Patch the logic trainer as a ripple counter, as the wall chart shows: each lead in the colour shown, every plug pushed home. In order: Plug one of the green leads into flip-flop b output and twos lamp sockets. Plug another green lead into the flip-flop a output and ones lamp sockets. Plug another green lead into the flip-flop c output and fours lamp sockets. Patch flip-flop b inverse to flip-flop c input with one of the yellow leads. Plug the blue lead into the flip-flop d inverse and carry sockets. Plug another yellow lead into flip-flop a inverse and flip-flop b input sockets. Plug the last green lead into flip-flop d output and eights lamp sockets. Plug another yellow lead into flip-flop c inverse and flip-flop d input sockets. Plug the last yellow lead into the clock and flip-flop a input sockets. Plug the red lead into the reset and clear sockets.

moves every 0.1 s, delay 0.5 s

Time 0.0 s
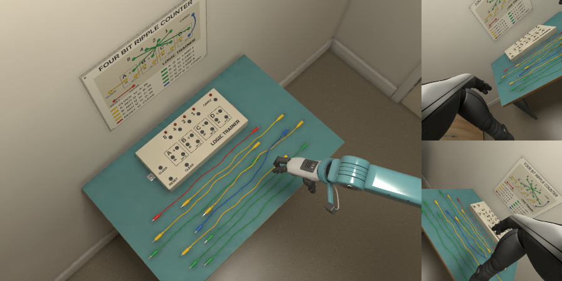C568 R559773334500600500415500553096t515488623i521606624m504606625e646712295 L523774248500600500584500447096t515512623i521394624m504394625e537735161

hold
Lm500502500
Li498500500m500519499
Li496500500m500544485
Li495500500m501555462
Lm502541456
Li498500500m502518469
Lm501504487
Lm500501493
Lm500500495
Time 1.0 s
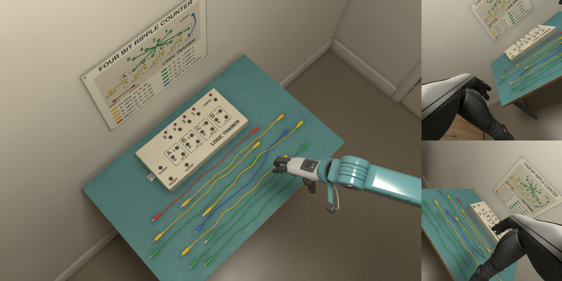C568 R559773334500600500415500553096t515488623i521606624m504606625e646712295 L523774248500600500585500447086t515512623i518395624m504428617e537735161

Rm500498500
Ri498500500m500481499
Ri496500500m500456485
Ri495500500m501445462
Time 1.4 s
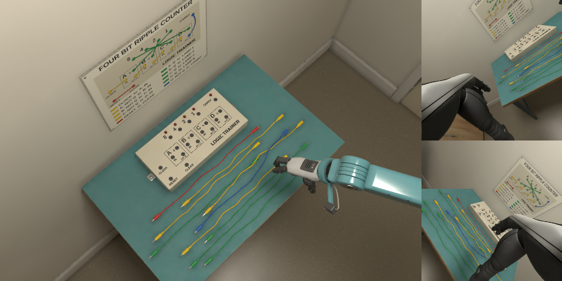C568 R559773334500600500415500553096t515488623i521606624m504606625e646712295 L523774248500600500585500447072t515512623i516395624m506456579e537735161

Rm502459456
Ri498500500
Rm501496487
Rm501499493
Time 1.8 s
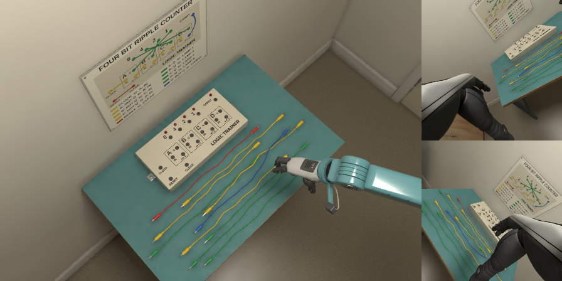C568 R559773334500600500415500553096t515488623i520606624m504594625e646712295 L523774248500600500585500447072t515512623i516395624m506456574e537735161

Ri499499500m500500495
R495497496t500506501i499494501 L493497495t500494501i500506501
R488491490t500511501i500489501 L481491487t500489501i500511501
R481486483t500512501i500486498 L470486480t500488501i500512501
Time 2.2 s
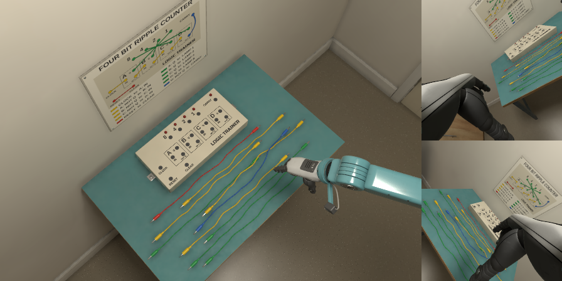C568 R559773334500600500415500553071t515488623i516605624m506544579e646712295 L523774248500600500585500447072t515512623i516395624m506456574e537735161

R476484478t500511499i500487493 L462483475t500489499i499512495
R475482477500501500500t500511493i500487485 L459482473t500489494i499513487
R474482477t500512486i501488485 L459481473t500488486i501513483e472492475
R474482478t500511484i501490490 L460481473t500489484i501510488
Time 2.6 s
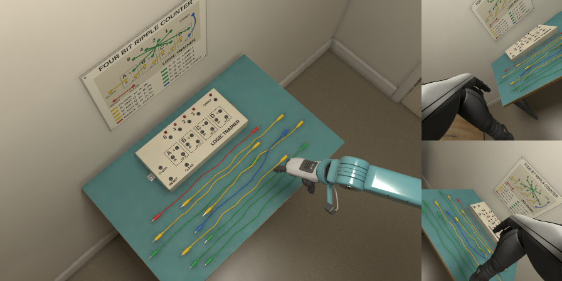C568 R558772333500600500415500553066t515491624i515601625m506544575e646713295 L521773246500600500585500447066t515509624i516399625m506456574e536735161

R474482478t501509488i502490496 L459481473t501491488i502510495
R475482477t501511494i501490499 L459481472t501489494i501510499
R475482477t501510498i501488500 L459481472t501490498i501511500
R474482478t501511499i500495500 L459481473t501489499
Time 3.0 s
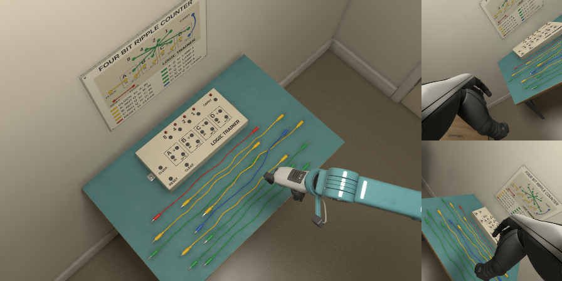C568 R547764322500600500416500554037t516510618i516579611m506544574e638719293 L503765234500600500584500447037t516490619i515420613m506456574e525732148

R474481478i501495500 L459481473i501506500e475481476
R476483479t501505500i501497500 L462482475t501495500i501504500e477480477
R478485480i500499500 L466484477t500495500
R483488485t500501498i501493497m500500499 L473487482t500499498i501508496m500500499
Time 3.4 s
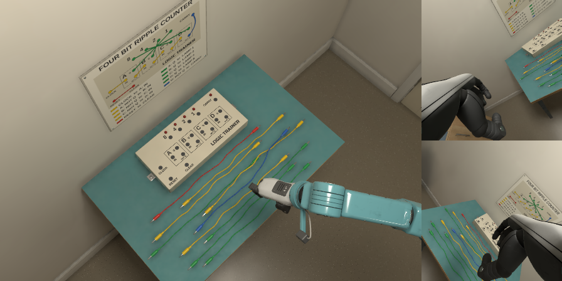C568 R537757313500600500416500554020t517521607i517568607m506544574e630723292 L487758223500600500584500446021t517479607i517431608m506456574e517729140

R489491490t500499500i500499500m501500500 L481492487t500502500i500501500m500501500
R494495495t500502500i500499500 L490496494t500499500i499500500m500500501
Rt501509497i501493497m500500498 L497498498t501493497i501506497m500500499
Rt500501501i500501501m499500500 Lt500499500i500499500m500499500
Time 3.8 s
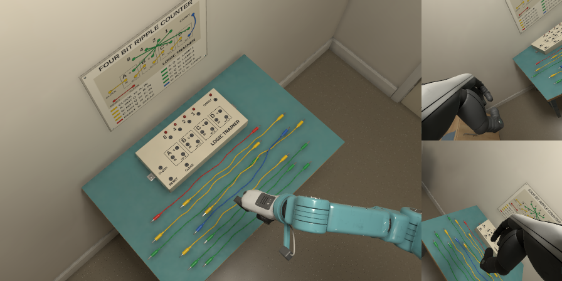C568 R526750304500600500416500554008t518530606i518562608m506544574e617727291 L470750212500600500584500446008t518470607i518438608m506456574e507721130

Rt500503499i500497499 L500500500t500500501
Rt499498502i499505502 Lm500500501
Rt500499501m500500501 L500500500500501500500 B501497498
B505489494
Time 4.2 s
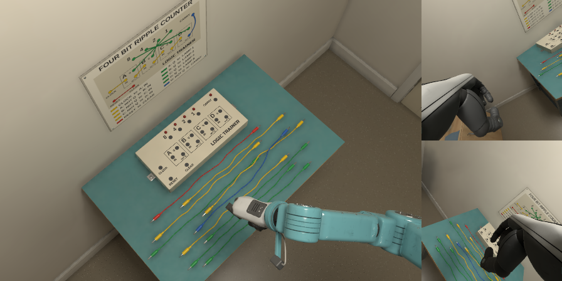C568 R522746300500600500416500554005t518531606i518560607m507543574e609728289 L463746207500600500584500446005t517469606i518440607m506457574e504716125

B511479489
B516469484
B520459479
B523452476
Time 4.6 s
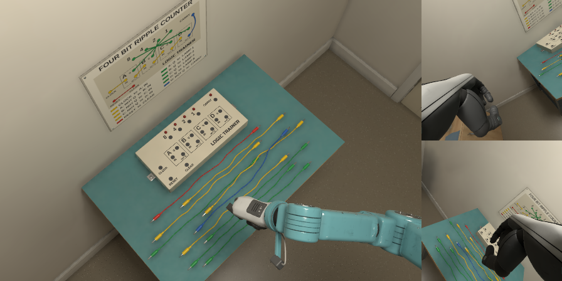C568 R522746300500600500416500554002t518534606i518559607m506543574e609728289 L463746207500600500584500446004t518467606i518440607m506456574e504716125

L501500501 B525447473
B526444471
B527443470
B526444471
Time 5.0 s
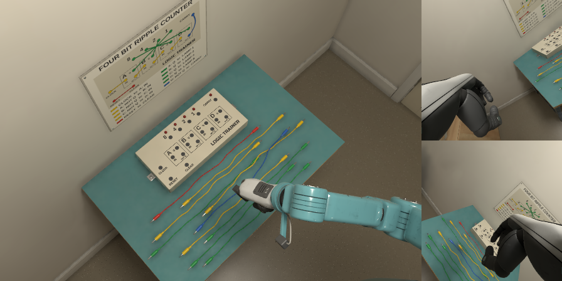C568 R527746314500600500418500557004t518533606i518561608m506543574e613728298 L465746223500600500582500442004t518467607i518440607m506456574e502716137

B525447473
B523452475
B520459478
B516467483
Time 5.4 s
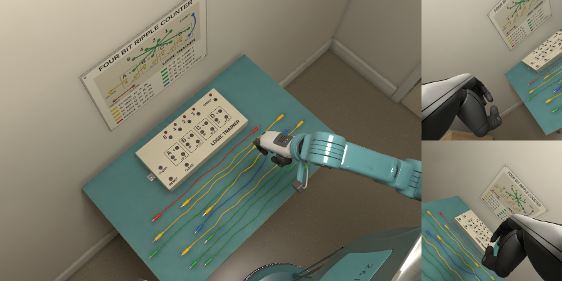C568 R541746345500600500423500564004t518533606i518561608m506543574e624728320 L471746259500600500576500436004t518467607i518440607m506456574e500716169

B511477488
R499499497 B506487493
hold
hold
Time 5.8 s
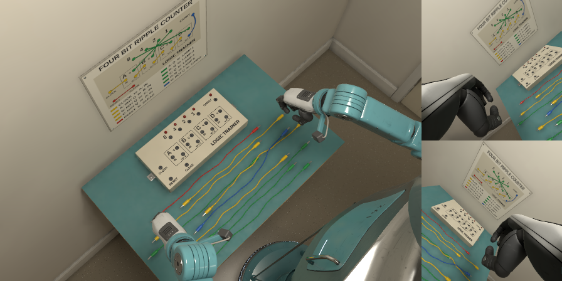C568 R556747373500600500429500570004t518533606i518561608m506543574e637728342 L479746294500600500571500429004t518467607i518440607m506456574e501716202

hold
hold
hold
hold
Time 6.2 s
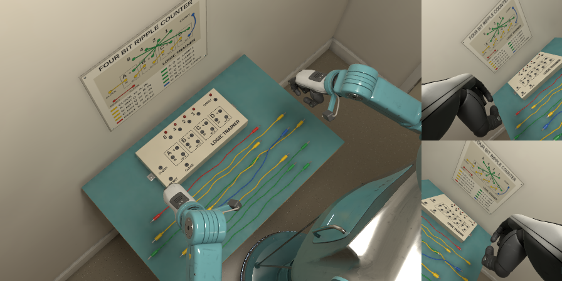C568 R563747384500600500431500573004t518533606i518561608m506543574e644728352 L483746308500600500569500427004t518467607i518440607m506456574e502716218

hold
hold
hold
R500503501e499504499 L500503501e501504500
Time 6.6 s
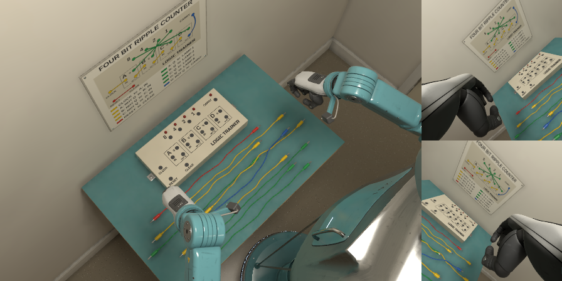C568 R562746383500600500431500573004t518533606i518561608m506543574e644728352 L483746306500600500569500427004t518467607i518440607m506456574e502716217

R500507500e499508498 L500507500e502509501
R500512499e499513498 L500512500e503514501
R500515500e499517498 L500515500e502518501
R500519500e499520498 L500519500e502521501
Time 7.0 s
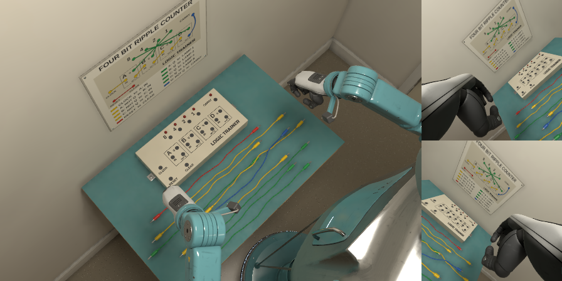C568 R562746383500600500431500573004t518533606i518561608m506543574e644728352 L483746306500600500569500427004t518467607i518440607m506456574e502716217

R500522500e500522498 L500522500e503523500
R500525500e500522497 L500525500e504524500
R500525500e500522497 L500524500e503523500
R500523500e500522497 L500523500e502522500
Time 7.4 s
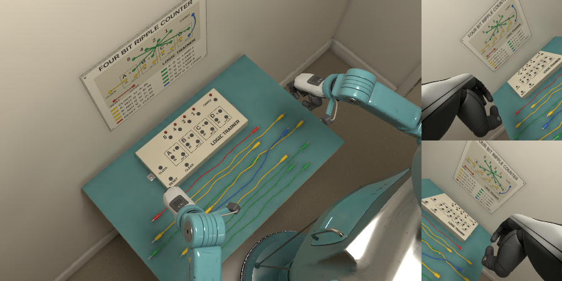C568 R562750383500600500431500573004t518533606i518561608m506543574e644732351 L483750307500600500569500427004t518467607i518440607m506456574e503719218

R500521500e499521498 L500521500e501522500
R500520500e499521499 L500520500e501522500
R500521500e500521499 L500521500e501522501
R500520500e499521500 L500520500e500522501
